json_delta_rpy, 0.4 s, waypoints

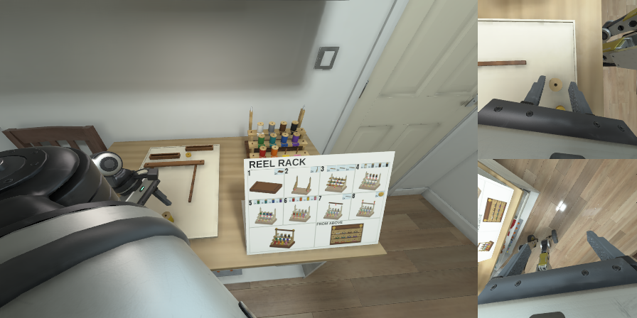R 387 -314 264, 0 0 -100, 0 -100 0, 110. L 145 404 87, 21 -37 -91, -87 -49 0, 46. Base. Head 40 43. Camera 104 53 550, 56 47 -68, 64 -77 0

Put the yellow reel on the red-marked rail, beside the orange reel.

{"right": {"position": {"x": 0.0, "y": 0.0, "z": 0.1}}, "left": {"position": {"x": -0.4, "y": 0.7, "z": -42.3}}}
